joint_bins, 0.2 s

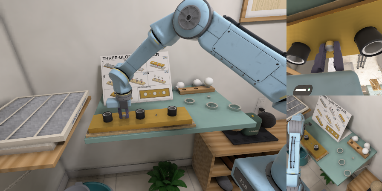R joints 45 50 12 82 -27 57 -134, 536 -370 54, 1 1 -100, -100 2 -1, 18. Torso joints 536. Camera 477 218 432, -4 -90 -43, -100 7 -6

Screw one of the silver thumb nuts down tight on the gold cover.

111 126 102 129 156 126 196 1 128
